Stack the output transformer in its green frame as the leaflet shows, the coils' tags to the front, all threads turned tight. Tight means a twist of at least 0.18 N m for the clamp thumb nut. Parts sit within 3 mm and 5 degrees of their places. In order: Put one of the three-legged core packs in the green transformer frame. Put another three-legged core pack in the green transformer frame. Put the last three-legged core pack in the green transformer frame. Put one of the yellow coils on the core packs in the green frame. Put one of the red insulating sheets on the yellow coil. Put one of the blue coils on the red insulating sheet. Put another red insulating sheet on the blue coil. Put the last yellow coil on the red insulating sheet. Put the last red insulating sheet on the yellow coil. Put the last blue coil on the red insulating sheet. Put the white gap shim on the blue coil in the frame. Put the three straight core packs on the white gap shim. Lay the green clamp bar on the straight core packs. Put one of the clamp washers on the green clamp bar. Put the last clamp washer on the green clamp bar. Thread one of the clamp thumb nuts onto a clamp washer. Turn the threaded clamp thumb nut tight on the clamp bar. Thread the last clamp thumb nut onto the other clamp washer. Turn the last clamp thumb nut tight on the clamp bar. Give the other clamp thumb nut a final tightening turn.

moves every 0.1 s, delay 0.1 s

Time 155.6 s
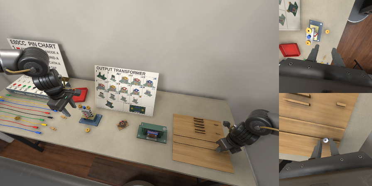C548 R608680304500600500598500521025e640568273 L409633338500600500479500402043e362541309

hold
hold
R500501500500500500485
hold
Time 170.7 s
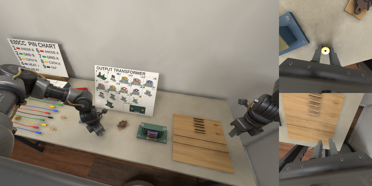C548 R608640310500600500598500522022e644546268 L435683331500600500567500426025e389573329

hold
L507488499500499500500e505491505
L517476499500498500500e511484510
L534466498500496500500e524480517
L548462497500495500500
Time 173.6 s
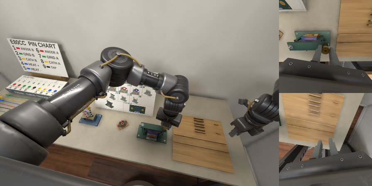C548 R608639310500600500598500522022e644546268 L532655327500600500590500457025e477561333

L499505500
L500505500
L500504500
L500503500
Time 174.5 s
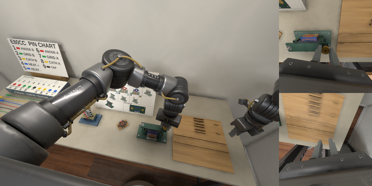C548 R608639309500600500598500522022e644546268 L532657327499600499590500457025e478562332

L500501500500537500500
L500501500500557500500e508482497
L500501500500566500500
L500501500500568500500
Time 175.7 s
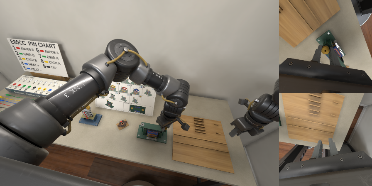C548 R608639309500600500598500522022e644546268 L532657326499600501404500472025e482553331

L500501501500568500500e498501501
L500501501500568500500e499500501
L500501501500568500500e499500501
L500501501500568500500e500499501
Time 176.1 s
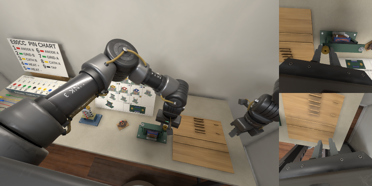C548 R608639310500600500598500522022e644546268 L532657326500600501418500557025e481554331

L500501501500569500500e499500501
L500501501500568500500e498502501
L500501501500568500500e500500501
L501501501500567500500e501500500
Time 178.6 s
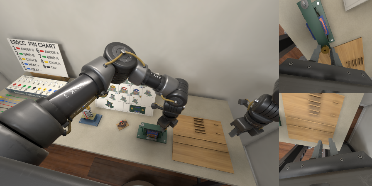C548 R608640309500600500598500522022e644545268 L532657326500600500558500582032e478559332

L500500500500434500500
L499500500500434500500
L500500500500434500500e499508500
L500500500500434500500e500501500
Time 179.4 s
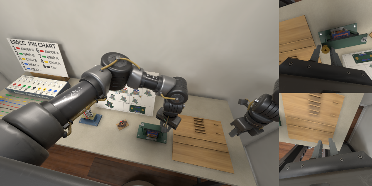C548 R608639309500600500598500522022e644545268 L532657326500600500410500543032e476564333

L500500500500434500500e500499500
L500500500500433500500e502502499
L500500500500433500500e502500499
L500500500500433500500e499500500
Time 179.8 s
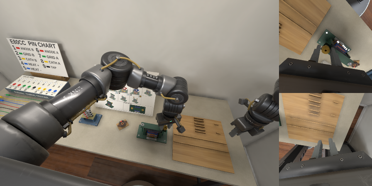C548 R608639309500600500598500522022e644545268 L532657326500600500409500458032e476565332

L499500500500434500500e501501500
L499500499500434500500e500500500
L500499500500434500500e499499500
L500500499499434500500e500500500
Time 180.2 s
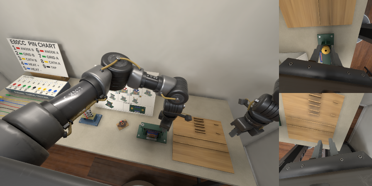C548 R608639309500600500598500522022e644545268 L532657326500600501474501403032e477565332

L500500500499434500500e500499500
L499500500500434500500e500499500
L499500500500434500500
L500500500500447500478
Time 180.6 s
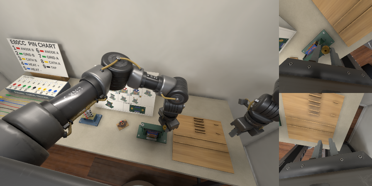C548 R608639309500600500598500522022e644545268 L532657326500600500558500418032e476565332

L500500500500470500500
hold
hold
hold
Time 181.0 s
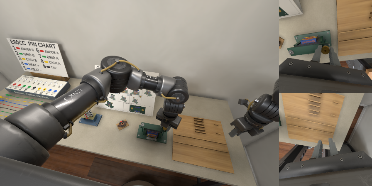C548 R608639309500600500598500522022e644545268 L532657326500600500583500445025e476568332

hold
L500500500500513500500
L500500500500537500500e504489500
L500500500500558500500
L500500500500566500500e505481500
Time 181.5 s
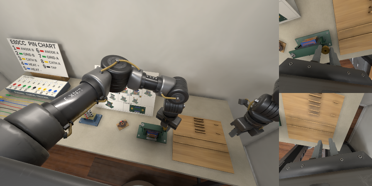C548 R608640309500600500598500522022e644545268 L532658326500600500564500423025e477565332

L499500500500568500500
L499500500500567500500e508478498
L499500500500568500500
L499500500500568500500
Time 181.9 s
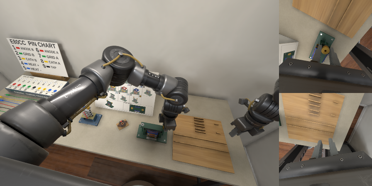C548 R608639309500600500598500522022e644545268 L532657326500600500480500402025e479556332

L499500501500568500500e506489498
L499500501500568500500e504493499
L500500501500567500500e503497499
L500500501501567500500e501500499
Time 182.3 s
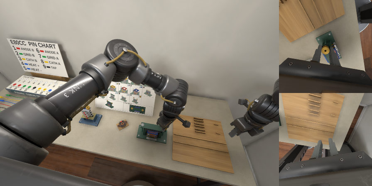C548 R608639310500600500598500522022e644545269 L532657326500600500411500455025e481553331

Re500497501 L500500501501568500500e499503501
Re500497501 L500500501500568500500e499502501
L500500501500568500500e500500500
L500500501500568500500e501499500
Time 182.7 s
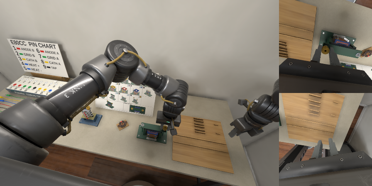C548 R608640310500600500598500522022e644545269 L532658326500600500409500541025e481554331

Re500501500 L501500501500568500500e499501500
Re501500500 L501500501500568500500e500499500
L501500501500568499500
L501500501500568499500e500499501
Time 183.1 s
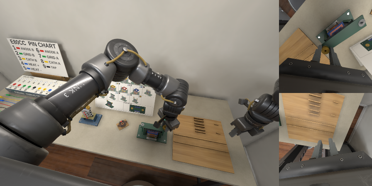C548 R608639309500600500598500522022e644545269 L532658326499600500475500597025e482553331

Re501500500 L501500500500568500500e498502501
L501500500500567500500e499504501
L501500500500568500500e501501500
L501500500500569500500
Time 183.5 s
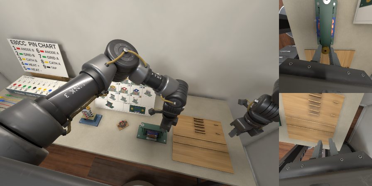C548 R608640309500600500598500522022e644545268 L532658326500600500560500580025e481554331

L501500500500568500500e506489497
L501500499500568500500
L500500499500554500500
L500500499500531500500
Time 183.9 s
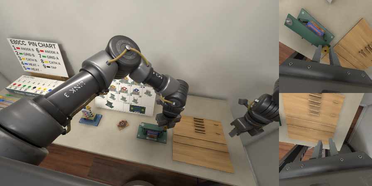C548 R608639309500600500598500522022e644545268 L532657327500600500600500504025e484548329

hold
hold
hold
L500500499500500500510
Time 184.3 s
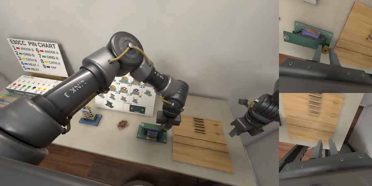C548 R608639309500600500598500522022e644545268 L532657326500600500599500487025e484548329

L500500499500500500507
hold
hold
L500499500500486500500
L500500501500463500500
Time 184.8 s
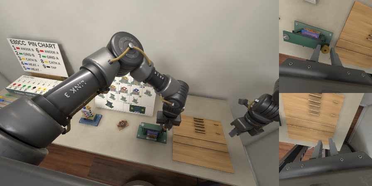C548 R608639309500600500598500522022e644545268 L532657326500600500599500487032e484548329

L500500501500443500500
L499500501500435500500
L499500500500433500500
L500500500500432500500
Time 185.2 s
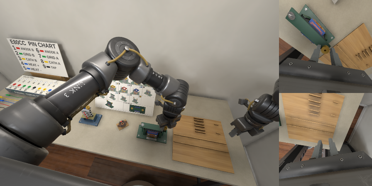C548 R608639309500600500598500522022e644545268 L532657326500600500583500556032e480555331

L500500500500433500500
L499500500500433500500
L500500500500433500500
L500500500500432500500
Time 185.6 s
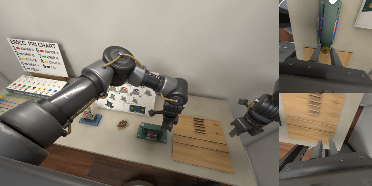C548 R608639309500600500598500522022e644545268 L532657326500600500508500600032e477562332

L500500500500433500500e498508500
L499500499500432500500e500503500
L500500500501433500500e500498500
L500500499500433500500e501500500
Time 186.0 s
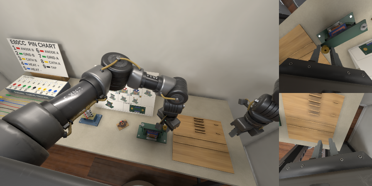C548 R608640309500600500598500522022e644545268 L532658326500600500427500569032e476565333

L500500500500433500500e499501500
L500499500500433500500e500500500
L500500500500433500500e500500500
L500500500500433500500e502501499
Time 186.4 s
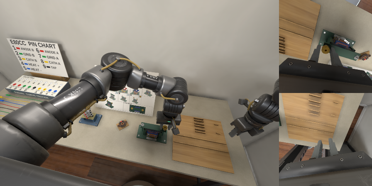C548 R608639309500600500598500522022e644545268 L532657326500600500401500487032e476565333

L500500500500433500500e502500499
L499500499500433500500e499500500
L499500499500433500500e501500500
L500499500500433500500e500497500
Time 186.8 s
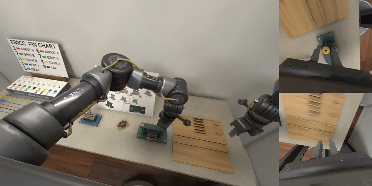C548 R608640309500600500598500522022e644545269 L532658326500600500448500415032e476565333

L500500500500433500500e499499500
L500500500500433500500e499499500
L500500500500432500500
L500499500500432500500e498509499
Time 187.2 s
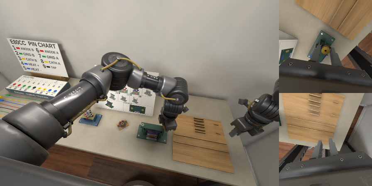C548 R608639309500600500598500522022e644545268 L532657326500600500533501406032e477565332

L499501500500446500478e496505500
L499500501500470500500
hold
hold
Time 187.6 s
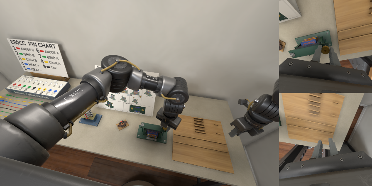C548 R608639309500600500598500522022e644545268 L532657326500600500581500441025e476567332

L500500500500514500500
L500500500500538500500
L500500500500558500500
L500500500500566500500e504483500
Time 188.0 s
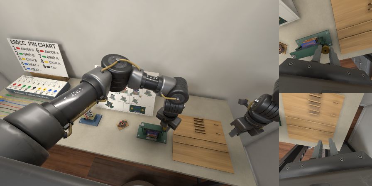C548 R608639309500600500598500522022e644545269 L532657326500600500560500420025e477564332

L499500500500567500500
L499500500500567500500e508478498
L499500500500568500500
L499500500500568500500
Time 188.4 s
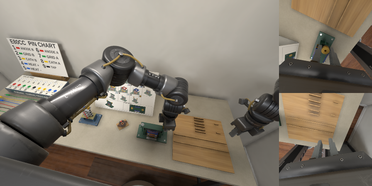C548 R608639309500600500598500522022e644545269 L532658326500600500476500403025e479557332

L499500501500568500500e505489498
L499500501500567500500e502495499
L500500501500568500500e502498499
L500500501500568500500e502500500
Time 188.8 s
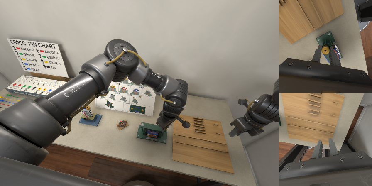C548 R608639310500600500598500522022e644545269 L532657326500600500409500459025e481554331

L500500501500568500500e501501500
L500500501501568500500e501500500
Re501499500 L500500501500568500500e500499500
L500500501500568500500e501501500
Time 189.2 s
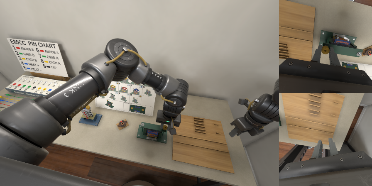C548 R608639309500600500598500522022e644545268 L531658326500600500411500545025e481553331

Re500501500 L501500501500567500500e500501500
L501500501500568499500e499501501
L501500501500568499500e500500501
L501500501500568499500e499501501
